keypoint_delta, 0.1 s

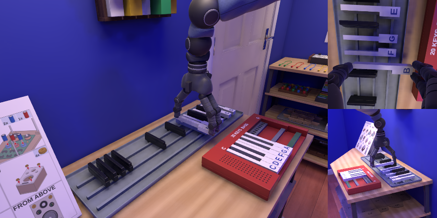R 100 365 665, -1 100 1, 71 1 -70, 140, tips 0 -81 177, 15 80 179, -15 81 179. Base. Camera 438, -1 43 90, 100 3 0

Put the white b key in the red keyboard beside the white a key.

R546487476512501489491499510t500510502i500492501m500492502 B500500500
